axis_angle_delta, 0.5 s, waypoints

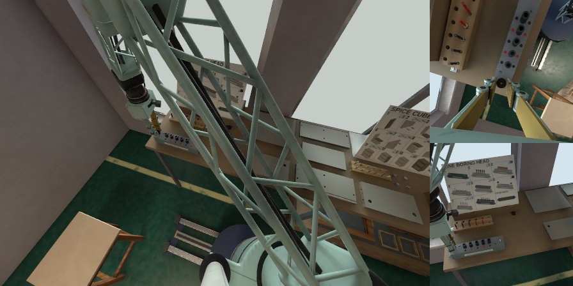R 444 724 87, 0 0 -100, -98 -19 0, 29. Base. Camera 46 233 781, 51 18 -84, 33 -94 0

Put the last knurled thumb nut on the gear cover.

position: 0.0 0.0 0.2; rotation: 0.24 0.90 -0.36 0.2; gripper: 4.0
base: 0.0 0.0 0.0
